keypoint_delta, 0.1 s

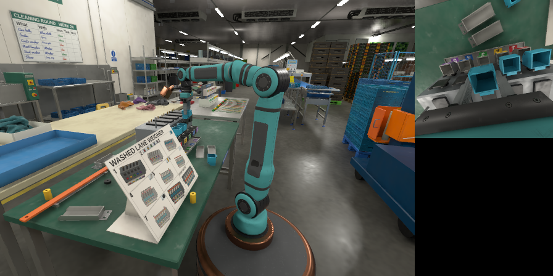R -122 276 1228, 0 100 0, -24 0 -97, 49. Base. Camera 531, 1 34 94, 100 -2 0

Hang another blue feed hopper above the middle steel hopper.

R502534500499499492501499512 B500500500
